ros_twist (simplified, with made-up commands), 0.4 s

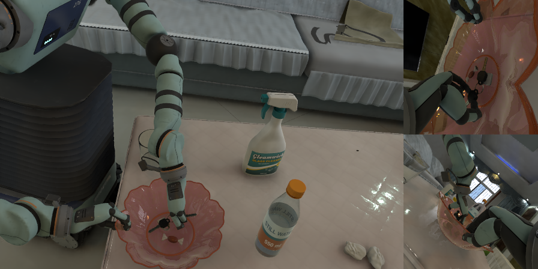R 475 -316 507, 59 26 -77, 70 31 64, 0, tips 12 32 104, 16 42 105, 4 43 104. L 592 -230 459, 29 11 -95, -34 94 0, 10, tips 14 -23 90, 15 -54 91, 5 -38 53. Camera 665 -659 1127, -10 75 -65, 97 22 11

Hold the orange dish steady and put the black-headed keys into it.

right_twist: {linear: {x: 0.000, y: 0.000, z: 0.000}, angular: {x: 0.00, y: 0.00, z: 0.00}}
right_gripper: {position: 0.000}
right_thumb: {thumb_x: 0.000, thumb_y: 0.000, thumb_z: 0.000}
right_index: {index_x: 0.000, index_y: 0.000, index_z: 0.000}
right_middle: {middle_x: 0.000, middle_y: 0.000, middle_z: 0.000}
left_twist: {linear: {x: 0.003, y: 0.001, z: -0.008}, angular: {x: 0.00, y: 0.00, z: 0.00}}
left_gripper: {position: 0.000}
left_thumb: {thumb_x: 0.000, thumb_y: 0.000, thumb_z: 0.000}
left_index: {index_x: 0.000, index_y: 0.000, index_z: 0.000}
left_middle: {middle_x: 0.000, middle_y: 0.000, middle_z: 0.000}
